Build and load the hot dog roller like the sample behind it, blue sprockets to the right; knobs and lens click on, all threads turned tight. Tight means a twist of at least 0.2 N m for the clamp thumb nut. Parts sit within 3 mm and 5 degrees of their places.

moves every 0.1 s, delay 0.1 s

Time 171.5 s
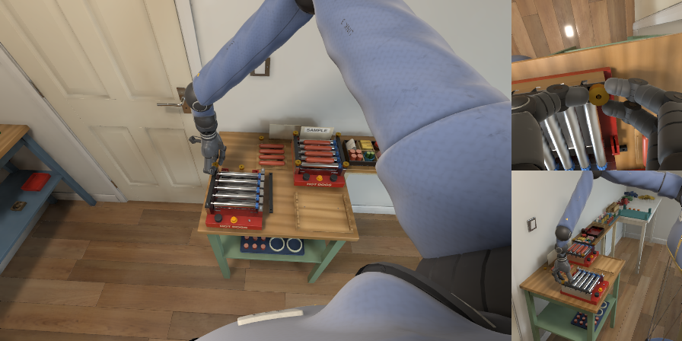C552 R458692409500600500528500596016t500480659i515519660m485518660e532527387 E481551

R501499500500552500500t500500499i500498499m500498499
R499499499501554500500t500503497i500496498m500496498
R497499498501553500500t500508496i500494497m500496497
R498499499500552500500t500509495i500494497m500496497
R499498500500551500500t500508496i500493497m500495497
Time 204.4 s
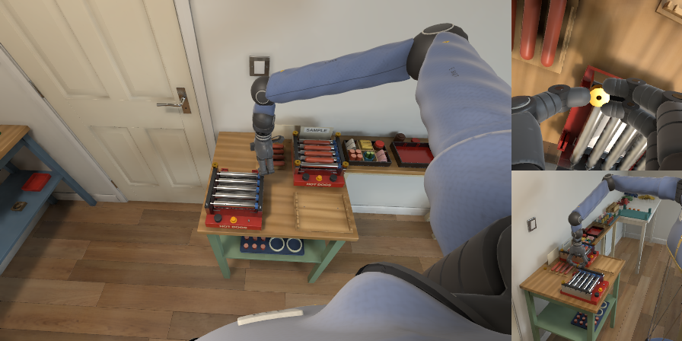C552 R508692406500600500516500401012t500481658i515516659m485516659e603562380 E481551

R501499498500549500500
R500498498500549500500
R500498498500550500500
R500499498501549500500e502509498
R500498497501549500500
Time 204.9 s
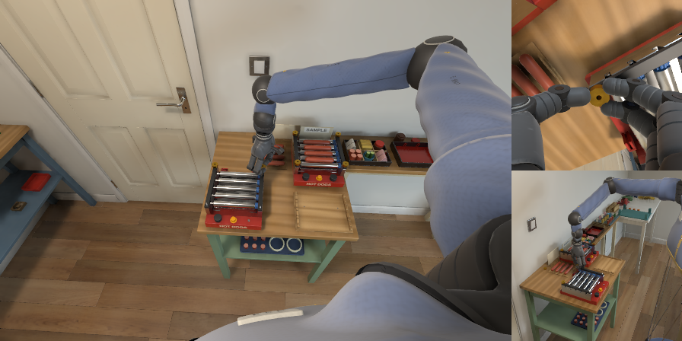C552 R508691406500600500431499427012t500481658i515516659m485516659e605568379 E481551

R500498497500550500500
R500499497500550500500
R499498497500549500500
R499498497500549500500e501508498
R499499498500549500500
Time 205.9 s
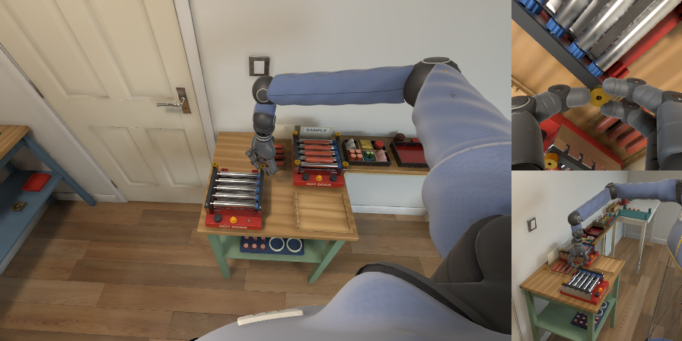C552 R508692405500600500446500584012t500481658i515516659m485516659e607577377 E481551

R498498499500545500500
R499498499500528500500
hold
hold
R499498499
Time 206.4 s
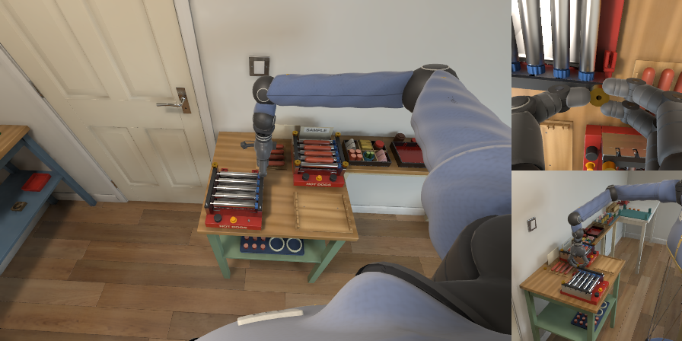C552 R507692405500600500503500600012t500481658i515516659m485516659e607581376 E481551

Re499497501
hold
hold
R499498499500505500500t500505497i500497498m500496498e499494502
R500498500t500501500i500499500m500499500e498486504
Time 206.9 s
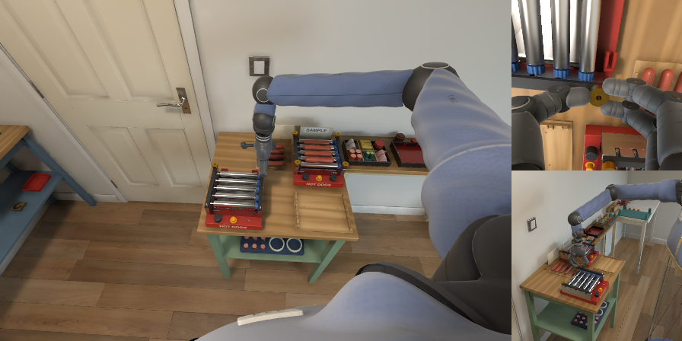C552 R507692405500600500503500600012t500481658i515516659m485516659e607580376 E481551

R500498500500487500500t500499500i500501500m500501500e497486504
R500498500500465500500t500498500i500503500m500503500
R501499500500453500500t500497500i500504500m500504500
R501499500500451500500t500498499i500503500e499492502
R500499500500451500500
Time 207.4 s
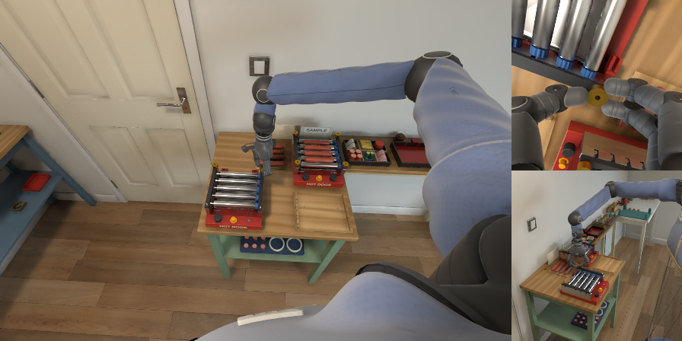C552 R508692406500600500475500597017t500478659i515518659m485518660e606574378 E481551

R499498499500452500500
R500498499500452500500e498491502
R500498500500452500500m500501500
R499498500500451500500
R499499499500451500500t500501500e495492503
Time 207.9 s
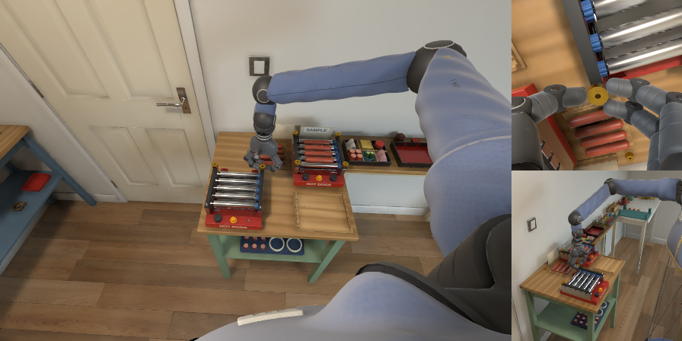C552 R508692406500600500406500533021t500477658i515520660m485520660e605569379 E481551

R499498499500451500500
R499498499500451500500
R499498499500450500500e497491502
R499498500500450500500
R498498499500450500500e494490503
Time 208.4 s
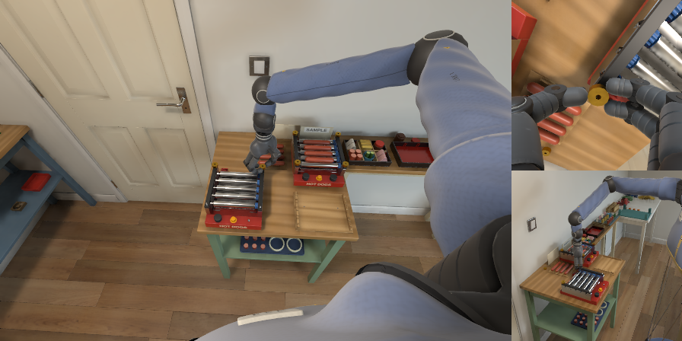C552 R508692406500600500416500445021t500477658i515520660m485521660e603563380 E481551

R498499498500450500500
R498498499500451500500e494489503
R499499498500453500500e498496501
R499498498500455500500
R499499498500453500500
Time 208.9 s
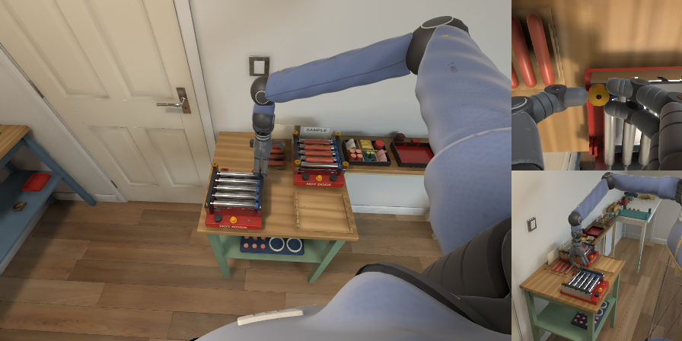C552 R507692406500600500492500400021t500478658i515521660m485521660e601558381 E481551

R498498499500451500500
R499498498500450500500
R499498497500450500500e493488503
R499498497500450500500i500501500
R499498498500449500500
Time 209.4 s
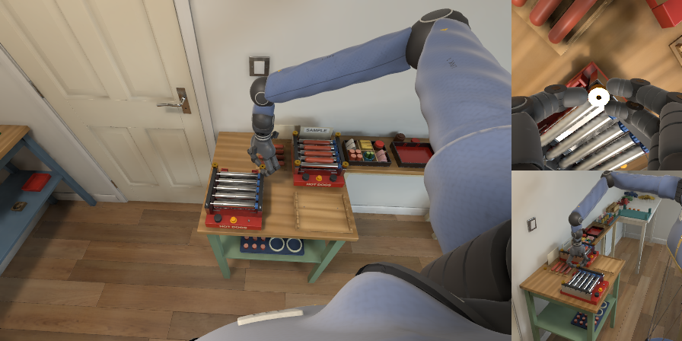C552 R507692406500600500566500425021t500478658i515521660m485521660e598554382 E481551

R500498498500449500500e493488502
R500499497500451500500
R500498498500450500500
R500499498500450500500e492487502
R500498498500450500500
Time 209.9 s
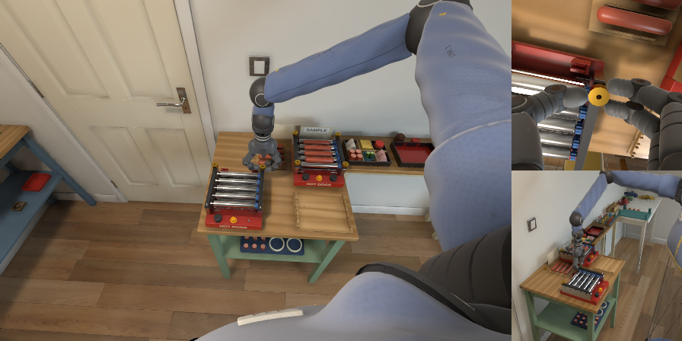C552 R507692405500600500598500518021t500478658i515521660m485521660e595547383 E481551

R500498498500450500500
R501499499499450500500
R501498499499455500500
R500498499500472500500e493492501
hold
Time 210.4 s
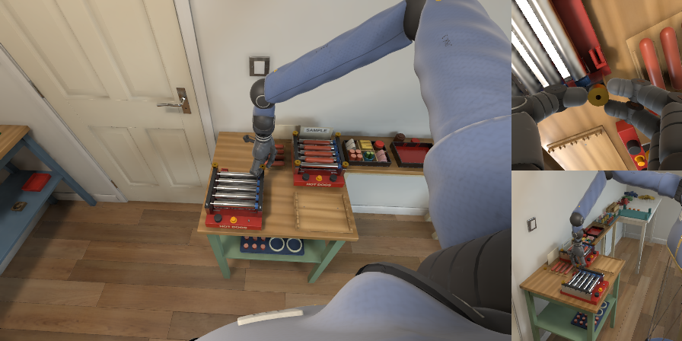C552 R508692405500600500554500584021t500478658i515522660m485521660e591540384 E481551

hold
hold
R500499498500496500500t500505500i500495500m500495500
Rt500500501
R499499498500514500500
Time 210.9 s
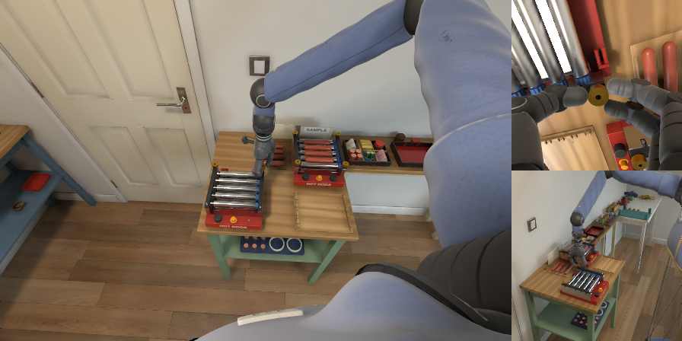C552 R508691405500600500537500593020t500478658i515521660m485520660e590537384 E481551

R499499499500537500500t500500499i500499500m500500499
R499499498500548500500t500504498i500498499m500498499
R499499498501550500500t500507497i500496498m500496498e507515499
R499498499501550500500t500508497i500495497m500495498
R498498499500551500500t500506497i500495497
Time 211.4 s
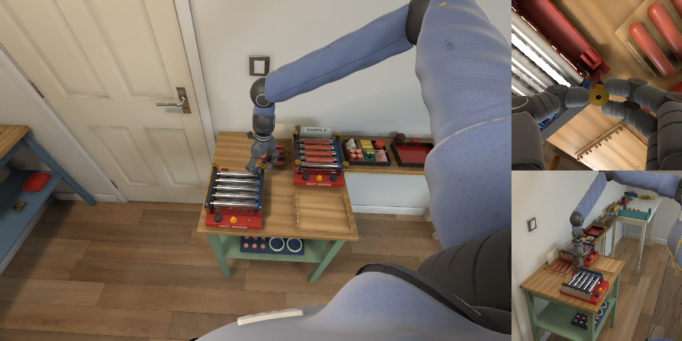C552 R507692405500600500583500555015t500480658i515518660m485516659e593543384 E481551

R499498499500550500500t500507497i500493497m500494498
R499498499501549500500
R499498499501550500500e505513499
R499498499500551500500
R499498499500550500500
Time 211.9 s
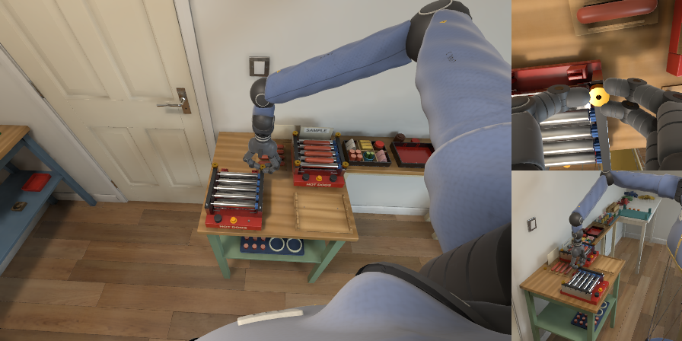C552 R507692405500600500594500466013t500481658i515517660m485515659e597551383 E481551

R499498499500550500500
R500498499501551499500e505512498
R500498499501551499500
R499498499500549500500
R500498499500550500500e506513497
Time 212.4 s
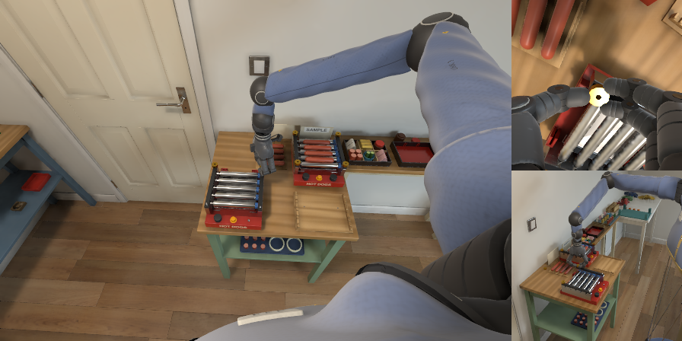C552 R507691406500600500530500405013t500481658i515517660m485515660e600557382 E481551

R500498499501551500500
R500498499501551500500e503510498
R500498499500550500500
R500498499500549500500
R500498499500550500500
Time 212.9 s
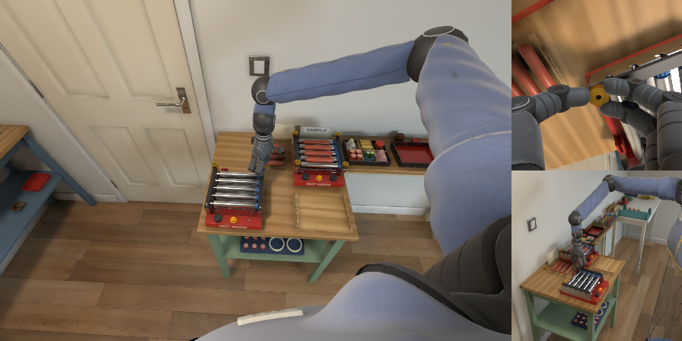C552 R508692406500600500441500419013t500481658i515517660m485515660e603563380 E481551

R500498499500551500500e502510498
R500498499500550499500
R500498498500550499500
R500498498501550500500
R500499498501550500500e504509497
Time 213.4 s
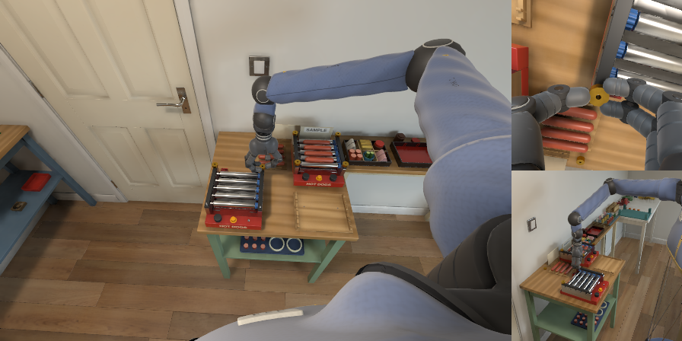C552 R508692406500600500400500498013t500481658i515517660m485515660e605569379 E481551

R500498498500549500500
R499498498500548500500
R499499498500548500500
R499498498500548500500e501508498
R499498498500548500500
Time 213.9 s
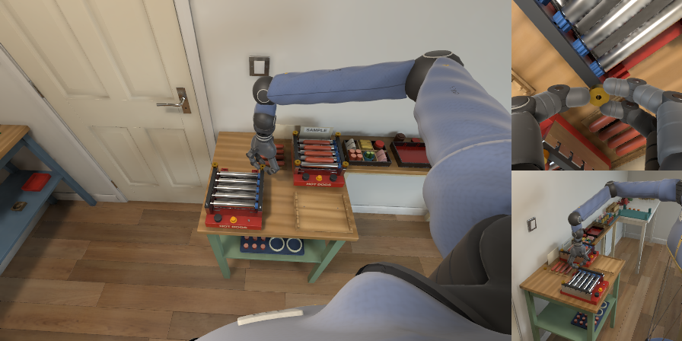C552 R508692405500600500436500577013t500481658i515517660m485515660e606575377 E481551

R499498498500548500500
R499498499500538500500
R500499499500519500500
hold
R500498499
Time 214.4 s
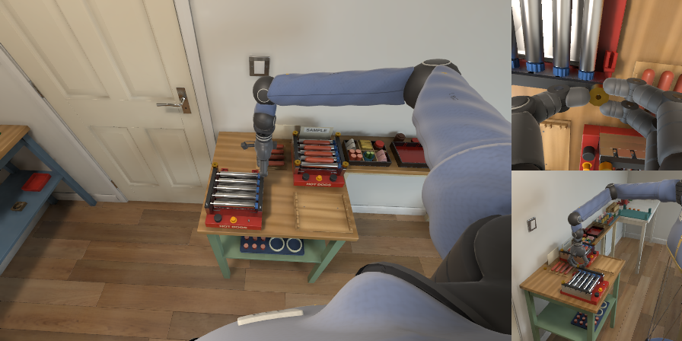C552 R508692405499600500500500600013t500481658i515517660m485515660e607578376 E481551

hold
R500498499500501499500t500504498i500497498m500497498e499493502
R499498499500506499500t500501500i500499500m500499500e495486505
R499498499500496500500t500498500i500501500m500502500e497486504
R500498499500474500500t500497500i500503500m500503500e498488503
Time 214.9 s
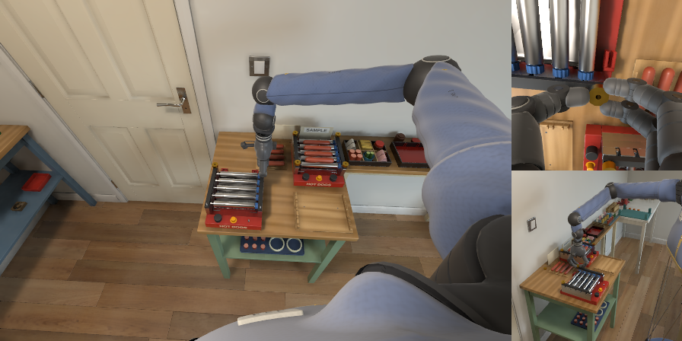C552 R508692405500600500506500600014t500480659i515517660m485515660e606575377 E481551

R500499499500458500500i500503500m500503500
R500499499500452500500t500498500
R500499499500451500500e498492502
R500498499500451500500m500501500
R499498500500452500500t500501500e499489502
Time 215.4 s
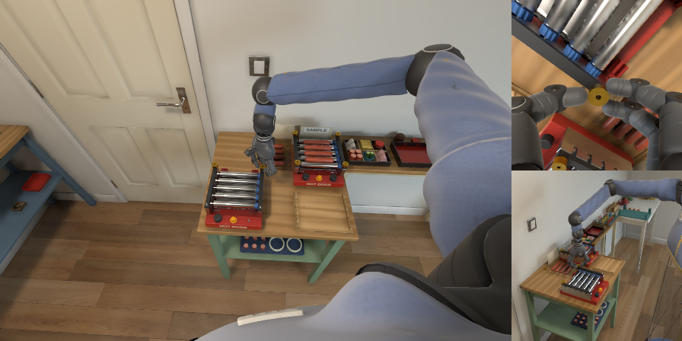C552 R508692405500600500440500580020t500477659i515520660m485518660e605570379 E481551

R500499499500452500500i500501500m500502500
R499498500500451500500m500502500
R499498499499450500500e497492502
R499498500499450500500
R499498500500450500500e495488503
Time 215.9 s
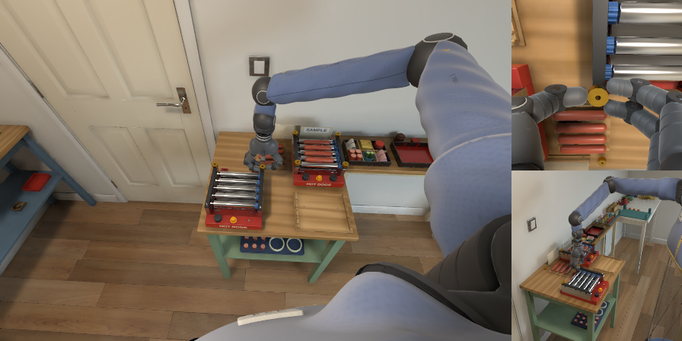C552 R508692406500600500401500512021t500478659i515521660m485520660e604565380 E481551

R499499499500451500500
R499498499500450500500
R498498499500450500500
R498498499500453500500
R499499499500455500500
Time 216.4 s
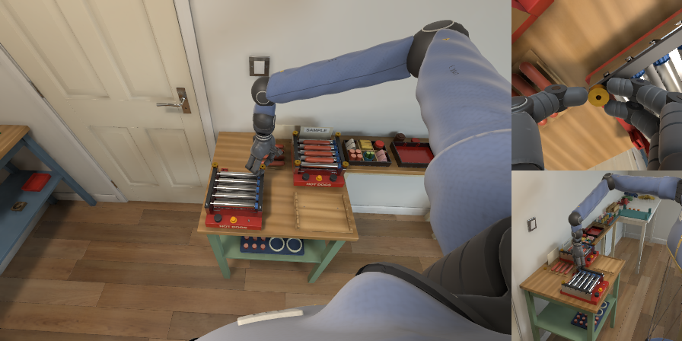C552 R508692406500600500437500422021t500478659i515521660m485521660e601559381 E481551

R499499498500454500500
R498498498500451500500
R498498498500450500500e495489502
R498498498500450500500
R499498498500450500500
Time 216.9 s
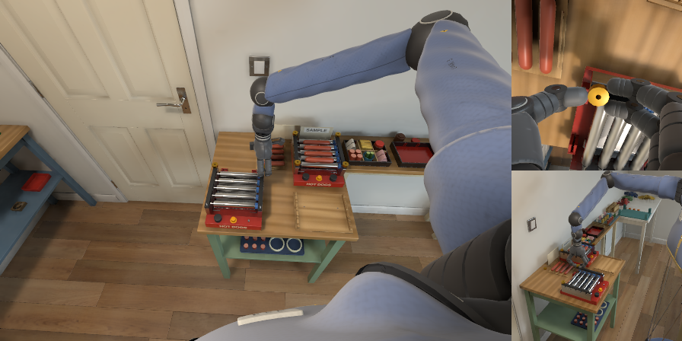C552 R507692406500600500520500402021t500478659i515521660m485521660e599555382 E481551

R499499498500450500500e495489503
R499498498500450500500
R500498497500450500500
R500498497500450500500e492487502
R500499497500450500500
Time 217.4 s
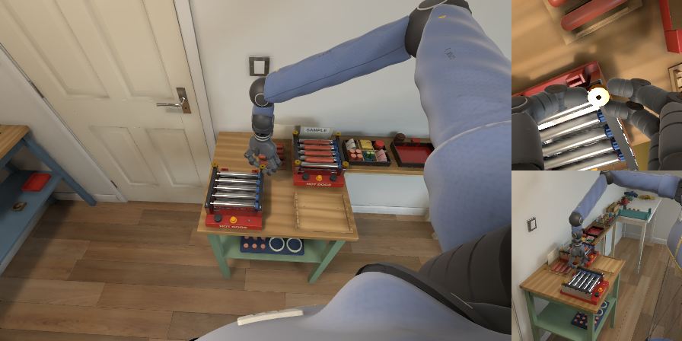C552 R507692406500600500590500457021t500478659i515521660m485521660e596548383 E481551

R499498498500450500500
R500499498500450500500e491486502
R500498499500450500500
R501498499500450500500
R501499498499450500500
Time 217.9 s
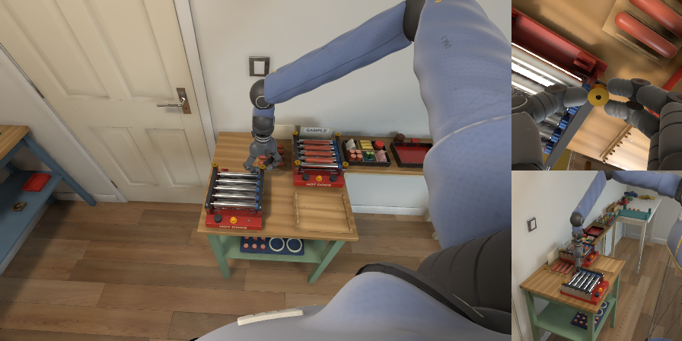C552 R507693405500600500588500547021t500478659i515521660m485521660e591540384 E481551

R500498498499451500500
R500498499500465500500e491490501
R500498499500484500500
hold
hold
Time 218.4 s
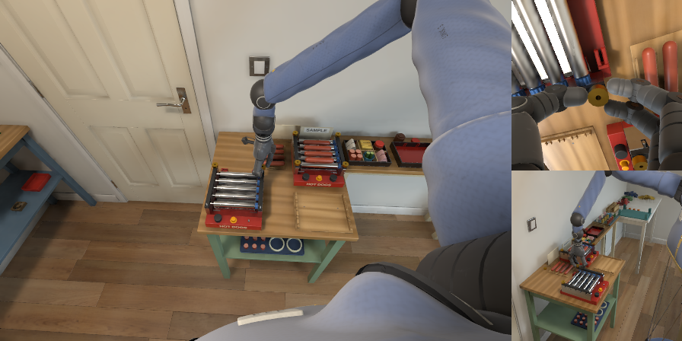C552 R508692405500600500539500592021t500478659i515521660m485521660e587534385 E481551

R500498499501496500500t500502500i500498500m500498500e504510500
R500498499501495500500t500505500i500495500m500495500e510516499
R499499498500514500500t500501500i500495500
R499499498500537500500i500499499m500495500
R498499499501548500500t500501499i500499499m500500499
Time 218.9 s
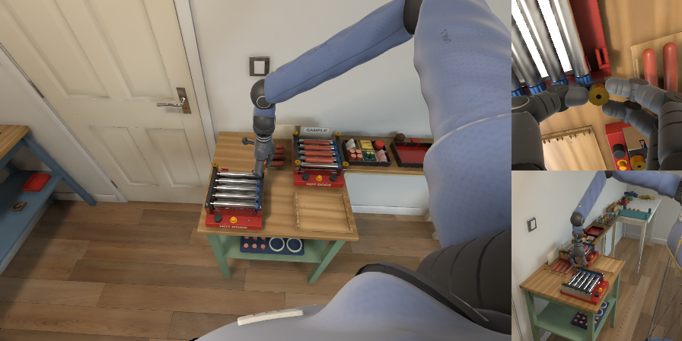C552 R508692405500600500537500593017t500479659i515519661m485518660e590538384 E481551

R498499499501550500500t500505497i500497498m500499499
R498498499500550500500t500507496i500495498m500497498
R499499499500551500500t500508496i500494497m500494497
R499498499501549500500
R499498499501550500500i500494498
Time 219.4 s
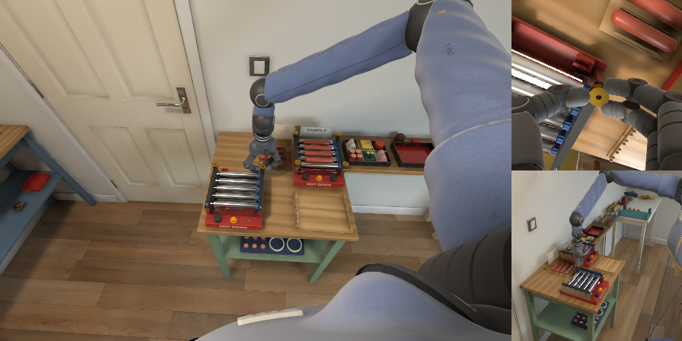C552 R507692405500600500595500531014t500481658i515518660m485516660e595547383 E481551

R499498499500551500500m500495498e504510499
R499498499500551500500t500507497
R499498499501549500500
R499498499501549500500
R500498499500550500500e505512498
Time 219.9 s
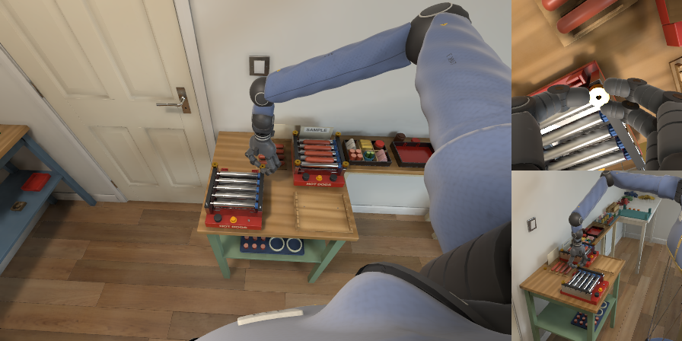C552 R507692406500600500576500435013t500481658i515517660m485515659e598553382 E481551

R500498499500550500500
R500498499501548500500
R499498499501545500500e502506499
R500498499500545500500
R500498499500547500500e501508499
